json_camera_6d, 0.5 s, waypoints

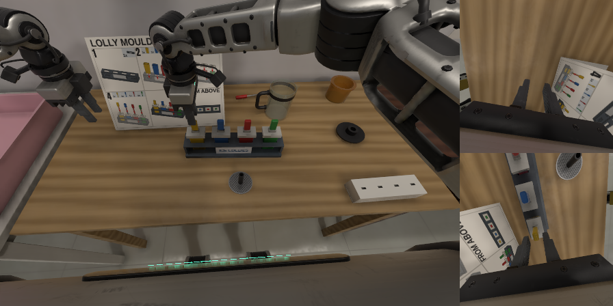R -106 -103 502, 0 54 84, 0 84 -54, 26. L -384 -112 500, 1 54 84, -1 -84 54, 28. Base. Head -4 57. Camera 529, 0 -55 -84
{"right": {"position": [-0.106, -0.103, 0.502], "rotation": [1.000, -0.004, 0.000, 0.003, 0.843, -0.538], "gripper": 0.026}, "left": {"position": [-0.384, -0.112, 0.500], "rotation": [-1.000, 0.013, -0.002, -0.012, -0.839, 0.544], "gripper": 0.028}, "base": [0.000, 0.000, 0.000], "head": [-0.064, 0.994]}

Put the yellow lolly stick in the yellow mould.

{"right": {"position": [-0.056, -0.110, 0.412], "rotation": [1.000, -0.003, 0.001, 0.003, 0.839, -0.544], "gripper": 0.026}, "left": {"position": [-0.384, -0.112, 0.500], "rotation": [-1.000, 0.013, -0.003, -0.012, -0.839, 0.545], "gripper": 0.028}, "base": [0.000, 0.000, 0.000], "head": [-0.064, 0.994]}
